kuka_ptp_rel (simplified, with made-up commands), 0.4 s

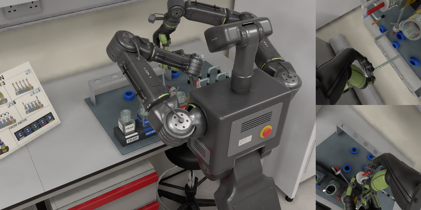R joints 107 15 -80 80 87 -93 62, 505 3 289, -27 5 -96, 96 10 -27, 18, tips 15 29 125, 24 62 126, 7 62 126, -10 40 66, -21 39 59. L joints 121 10 -112 122 39 -83 30, 487 1 249, 81 50 -30, -46 87 18, 20, tips 15 -24 124, 23 -49 124, 6 -71 126, -10 -43 56, -22 -42 51. Torso joints 460. Base. Camera -669 663 1038, 70 -38 -60, -49 -87 -2

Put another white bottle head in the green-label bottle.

R: PTP_REL {A1 0.00, A2 0.03, A3 -0.03, A4 0.22, A5 -0.18, A6 0.11, A7 0.15}
R: GRIP(3.1)
R: SET_thumb({thumb_x -0.1, thumb_y -1.3, thumb_z -1.2})
R: SET_index({index_x -0.6, index_y -0.3, index_z -0.5})
R: SET_middle({middle_x -0.6, middle_y -1.2, middle_z -1.1})
R: SET_ring({ring_x 0.0, ring_y 0.1, ring_z -3.0})
R: SET_little({little_x -0.7, little_y 0.2, little_z -1.8})
L: GRIP(5.2)
